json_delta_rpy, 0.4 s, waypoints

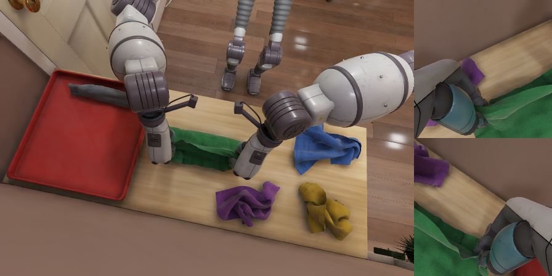R 813 -296 70, -25 4 -97, 97 0 -25, 0, tips 20 51 153, 30 62 155, 5 60 154. L 816 -90 71, -26 -19 -95, -97 7 25, 0, tips 17 -53 152, 30 -62 155, 6 -64 155. Base. Camera 980 -177 765, -29 -1 -96, -14 99 3

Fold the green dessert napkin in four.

{"right": {"position": {"x": 11.1, "y": 0.6, "z": -17.1}, "rotation": {"roll": -0.3, "pitch": 5.8, "yaw": -0.1}, "thumb": {"thumb_x": 5.8, "thumb_y": 33.4, "thumb_z": -15.6}, "index": {"index_x": -1.4, "index_y": -24.9, "index_z": -12.0}, "middle": {"middle_x": 1.5, "middle_y": -9.7, "middle_z": -5.4}}, "left": {"position": {"x": 8.0, "y": 0.7, "z": -17.7}, "rotation": {"roll": 0.6, "pitch": 5.8, "yaw": 0.0}, "thumb": {"thumb_x": 8.7, "thumb_y": -33.9, "thumb_z": -16.3}, "index": {"index_x": -1.4, "index_y": 24.4, "index_z": -11.6}, "middle": {"middle_x": 1.1, "middle_y": 11.5, "middle_z": -6.4}}}
